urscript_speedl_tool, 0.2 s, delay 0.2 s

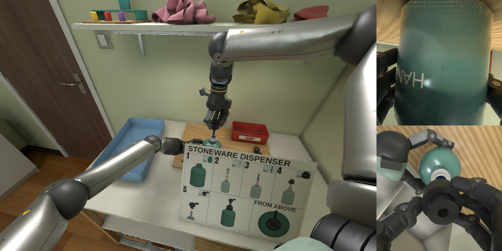R 113 367 483, 1 100 1, 73 -1 69, 39, tips 0 -26 144, 23 22 145, 0 31 147, -23 19 145. L 116 537 481, 86 43 28, -31 1 95, 87, tips 0 56 145, 23 -49 147, 0 -49 147, -23 -48 146. Base. Head -20 38. Camera 625, 0 62 79, 100 0 0

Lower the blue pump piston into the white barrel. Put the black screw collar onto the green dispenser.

speedl(in_tool([-0.002, -0.005, 0.102, -0.02, 0.01, 0.00]), a=5) # right
rq_move(206) # right
set_thumb([0.000, 0.000, 0.000]) # right
set_index([0.000, 0.000, 0.000]) # right
set_middle([0.000, 0.000, 0.000]) # right
set_ring([0.000, 0.000, 0.000]) # right
speedl(in_tool([0.000, 0.000, 0.000, 0.00, 0.00, 0.00]), a=5) # left
rq_move(109) # left
set_thumb([0.000, 0.000, 0.000]) # left
set_index([0.000, 0.000, 0.000]) # left
set_middle([0.000, 0.000, 0.000]) # left
set_ring([0.000, 0.000, 0.000]) # left
set_base([0.000, 0.000, 0.00])
set_head([0.00, 0.00])
